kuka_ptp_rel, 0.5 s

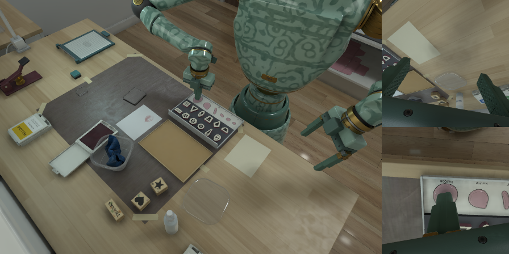R joints 61 62 -88 139 83 -99 107, 300 -231 21, 1 0 -100, -4 100 0, 0. L joints 81 61 -71 123 108 -85 24, 467 196 177, 21 -36 -91, 86 50 0, 100. Torso joints 271. Base. Camera 951 60 753, -54 -26 -80, -46 89 2

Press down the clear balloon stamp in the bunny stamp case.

R: PTP_REL {A1 -0.18, A2 -0.12, A3 -0.02, A4 -0.35, A5 -0.27, A6 0.25, A7 -0.27}
L: PTP_REL {A1 0.03, A2 -0.06, A3 0.00, A4 -0.08, A5 0.03, A6 -0.04, A7 -0.01}
